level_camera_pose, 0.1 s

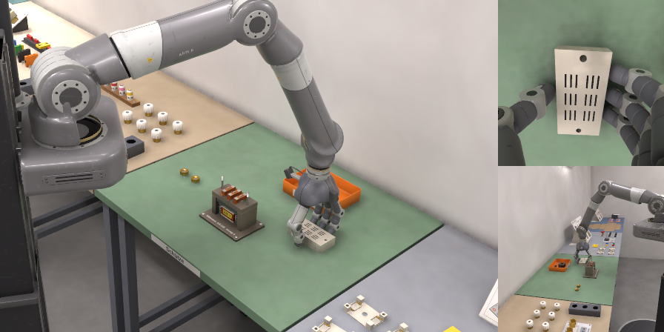R 209 1098 1489, 0 100 0, 73 0 69, 63, tips 0 -45 176, 30 41 178, 0 41 178, -30 41 178. Base. Camera 1123, 2 52 85, 100 -4 0
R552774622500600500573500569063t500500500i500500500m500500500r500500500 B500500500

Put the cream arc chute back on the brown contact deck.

R552775622500600500573500569040t500508500i500493500m500493500r500493500
